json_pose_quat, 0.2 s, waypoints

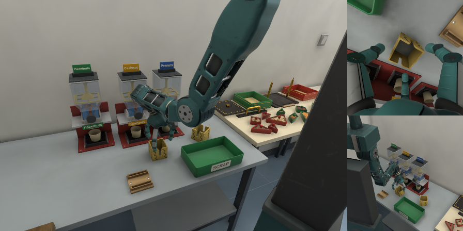R 428 -61 88, 0 1 -100, 42 91 1, 101, tips 0 -59 153, 51 29 153, -51 29 153. Base. Camera -94 402 611, 59 -64 -49, -71 -70 4
{"arm": {"position": [0.428, -0.061, 0.088], "rotation": [0.000, 0.214, 0.977, 0.004], "gripper": 0.101, "thumb": [0.000, -0.059, 0.153], "index": [0.051, 0.029, 0.153], "middle": [-0.051, 0.029, 0.153]}, "base": [0.000, 0.000, 0.000]}

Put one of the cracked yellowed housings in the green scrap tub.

{"arm": {"position": [0.428, -0.061, 0.069], "rotation": [0.001, 0.213, 0.977, 0.004], "gripper": 0.094, "thumb": [0.000, -0.056, 0.153], "index": [0.047, 0.027, 0.153], "middle": [-0.047, 0.027, 0.153]}}
